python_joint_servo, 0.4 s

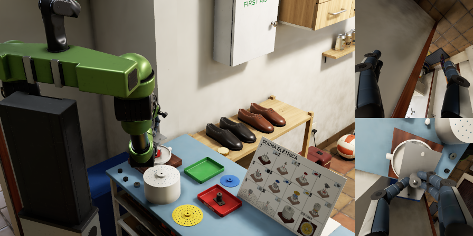R joints -21 23 90 -18 -80 -154, 622 -43 1059, -4 -1 -100, -99 12 3, 13, tips 0 -15 144, 12 15 146, -12 15 146. L joints 41 36 77 -30 -114 -46, 532 686 1112, 33 34 -88, -94 6 -33, 126, tips 0 75 145, 12 -74 147, -12 -74 147. Torso joints 772. Base. Camera -994 -765 2129, 82 30 -49, 34 -94 -2
right.servo_j([-0.374, 0.404, 1.577, -0.310, -1.388, -2.692])
right.gripper.move(0.013)
right.move_thumb(0.000, -0.015, 0.144)
right.move_index(0.012, 0.015, 0.146)
right.move_middle(-0.012, 0.015, 0.146)
left.servo_j([0.715, 0.636, 1.338, -0.524, -1.988, -0.804])
left.gripper.move(0.126)
left.move_thumb(0.000, 0.075, 0.145)
left.move_index(0.012, -0.074, 0.147)
left.move_middle(-0.012, -0.074, 0.147)
torso.move(0.772)
base.move(0.000, 0.000, 0.000)

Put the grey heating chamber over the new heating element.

right.servo_j([-0.374, 0.397, 1.559, -0.312, -1.362, -2.684])
right.gripper.move(0.000)
right.move_thumb(0.000, -0.006, 0.141)
right.move_index(0.012, 0.006, 0.143)
right.move_middle(-0.012, 0.006, 0.143)
